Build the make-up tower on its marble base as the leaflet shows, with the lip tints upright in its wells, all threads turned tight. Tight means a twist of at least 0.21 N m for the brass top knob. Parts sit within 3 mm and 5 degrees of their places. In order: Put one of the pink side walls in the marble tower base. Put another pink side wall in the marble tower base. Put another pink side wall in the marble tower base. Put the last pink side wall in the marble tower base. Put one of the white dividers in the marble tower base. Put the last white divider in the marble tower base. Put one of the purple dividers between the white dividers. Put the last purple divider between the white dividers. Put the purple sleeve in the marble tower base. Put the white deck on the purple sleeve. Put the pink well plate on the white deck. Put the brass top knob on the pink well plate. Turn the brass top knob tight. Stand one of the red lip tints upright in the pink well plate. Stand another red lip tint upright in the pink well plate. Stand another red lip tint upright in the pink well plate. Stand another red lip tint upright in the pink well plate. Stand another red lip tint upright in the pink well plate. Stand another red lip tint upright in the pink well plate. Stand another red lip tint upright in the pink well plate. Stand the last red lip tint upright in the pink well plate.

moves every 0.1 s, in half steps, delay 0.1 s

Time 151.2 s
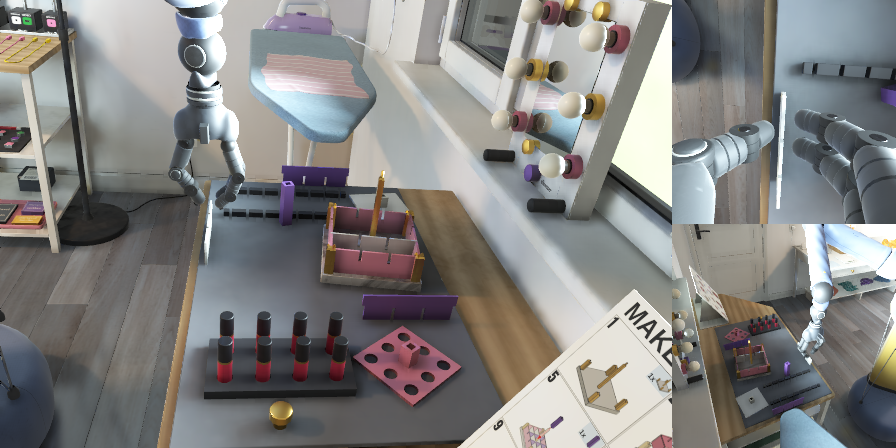C530 R457627479504600501599496513018t500479676i515519678m485519678e427489386

hold
R498510499
R498522499
R498528499498500499500
R496524499
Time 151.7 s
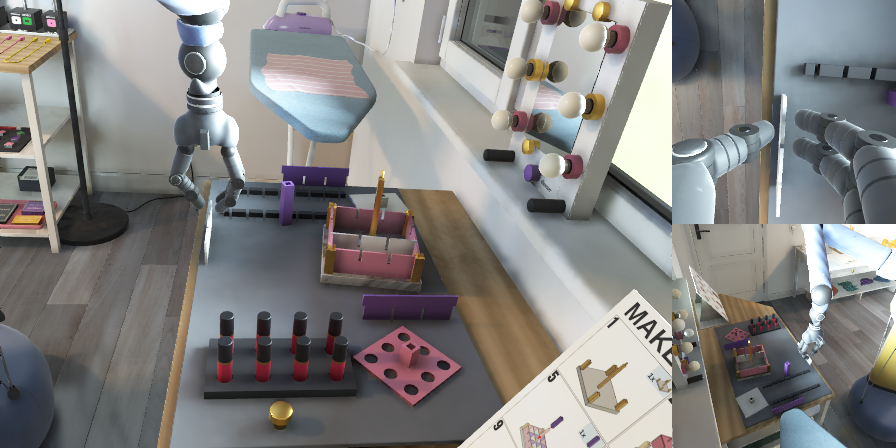C530 R457631478504600500599496513018t500479676i515519678m485519678e429492387

R496514499
hold
hold
R497496501t500504500i500497500m500496500
Ri500496500m500495500
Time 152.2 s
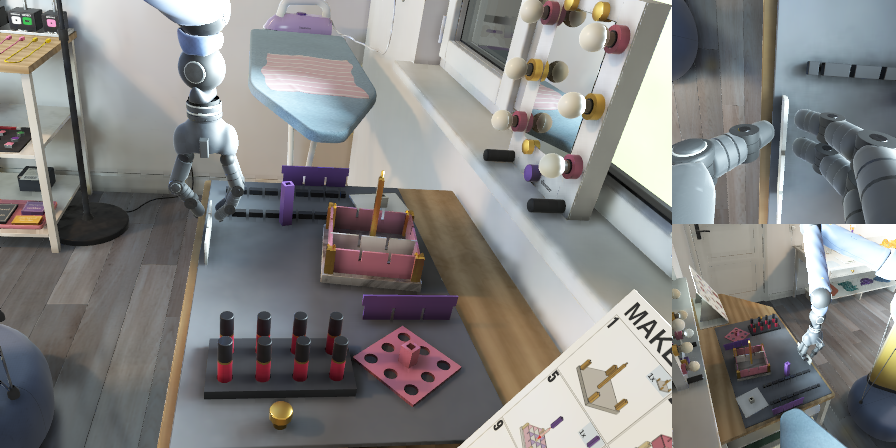C530 R457633478504600500599496513017t500479676i515519678m485519678e430493387

Rt500504500i500496500
Rt500504500i500496500m500495500
Rt500504500i500496500m500495500
Rt500504500i500496500m500495500
Rt500504500i500496500m500495500
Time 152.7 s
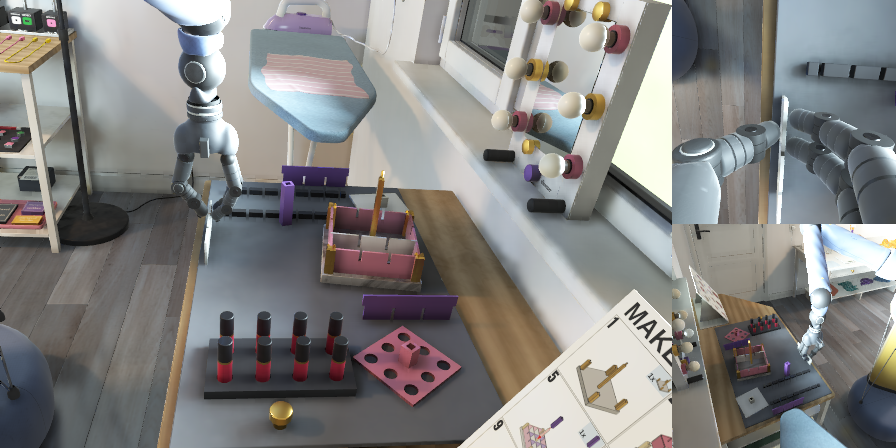C530 R457633478504600500599496513003t500486676i515512678m485511678e430493387

Rt500504500i500496500m500495500
Rt500499500i500495500m500500499
Rt500503498i500498499m500497498
Rt500510495i500494497m500492496
Rt500517492i500491495m500488495
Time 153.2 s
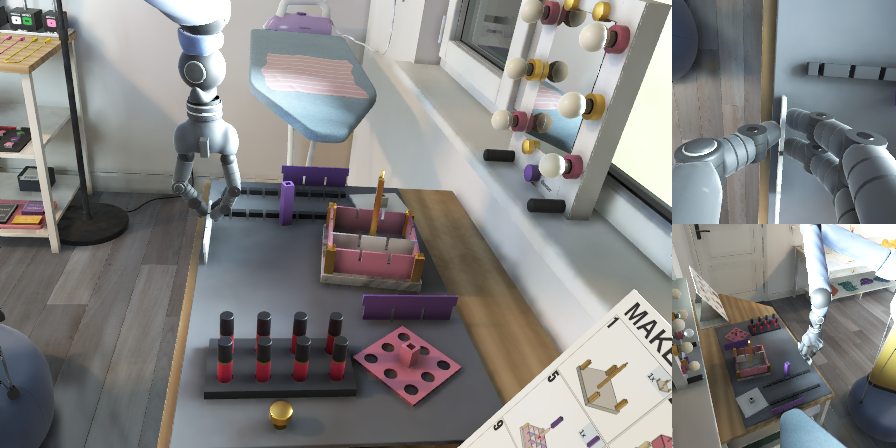C530 R457633478504600500599496513000t500487676i515510678m485510678e430493387

Rt500518492i500489495m500486495
Rt500516493
hold
Rm500487494
Ri500489495
R498494499
R497476501
